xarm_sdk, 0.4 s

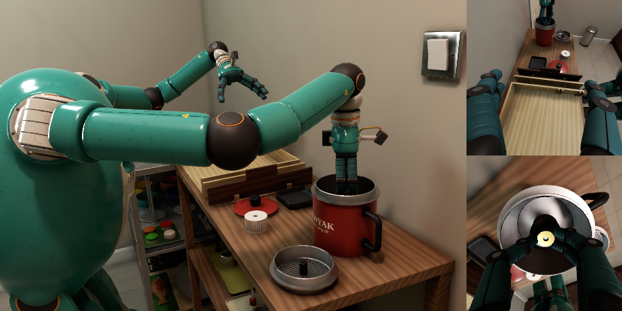R 599 -274 128, 0 0 -100, -41 -91 0, 19, tips 0 -18 144, 12 19 146, -12 18 146. L 520 216 272, 12 -82 -56, -99 -16 2, 126, tips 0 75 145, 12 -74 147, -12 -74 147. Camera 188 -981 479, 22 93 -31, 96 -25 -7
right.set_servo_cartesian([598.5, -274.0, 128.3, 180.0, -0.2, -24.3])
right.set_gripper_position(130)
right.move_thumb(0.0, -18.0, 144.5)
right.move_index(11.5, 19.3, 146.3)
right.move_middle(-11.5, 17.6, 145.9)
left.set_servo_cartesian([520.0, 216.0, 272.2, 178.3, -55.6, -79.6])
left.set_gripper_position(850)
left.move_thumb(0.0, 75.1, 145.4)
left.move_index(11.5, -74.1, 146.5)
left.move_middle(-11.5, -74.1, 146.5)

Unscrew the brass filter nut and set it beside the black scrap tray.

right.set_servo_cartesian([598.6, -274.0, 127.0, 180.0, -0.2, -6.9])
right.set_gripper_position(24)
right.move_thumb(0.0, -6.4, 140.7)
right.move_index(11.5, 9.4, 143.3)
right.move_middle(-11.5, 9.1, 143.2)
left.set_servo_cartesian([520.1, 216.0, 272.3, 178.3, -55.6, -79.6])
